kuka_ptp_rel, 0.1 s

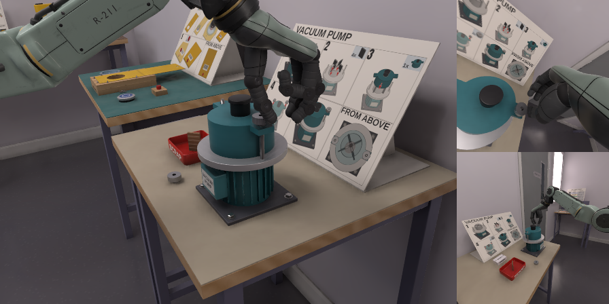R joints 26 26 91 8 -81 -12, 685 -244 198, 0 0 -100, 98 -22 0, 23, tips 14 39 147, 31 81 150, 8 81 150, -13 49 75. Torso joints 737. Base. Camera 345 -696 405, 43 79 -44, 86 -50 -6

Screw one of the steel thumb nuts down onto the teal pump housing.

PTP_REL {A1 -0.20, A2 -0.96, A3 1.51, A4 -0.12, A5 -0.52, A6 0.26}
GRIP(32.6)
SET_thumb({thumb_x 0.9, thumb_y -2.1, thumb_z 0.5})
